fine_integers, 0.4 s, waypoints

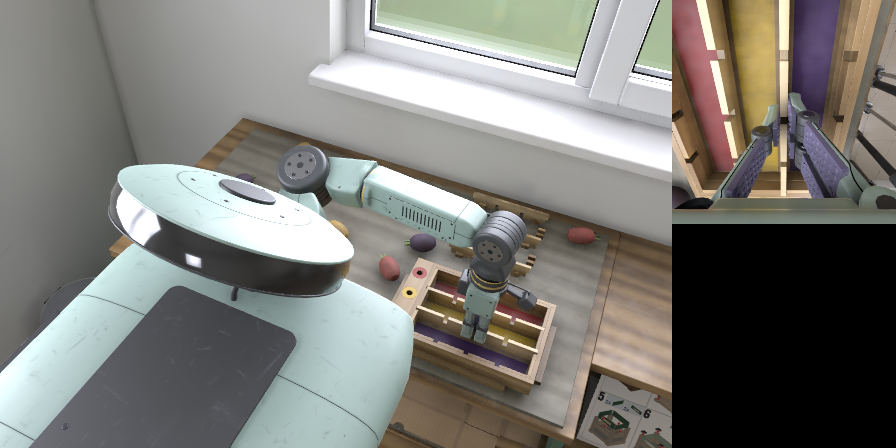R 521 -217 49, 0 0 -100, -100 0 0, 6. Base. Camera -219 -288 1014, 64 31 -70, 44 -90 0
52097,-21682,4944,22260,-22153,43,636,0,0,0

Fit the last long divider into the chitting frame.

52130,-21655,4256,22262,-22156,51,0,-5,6,0
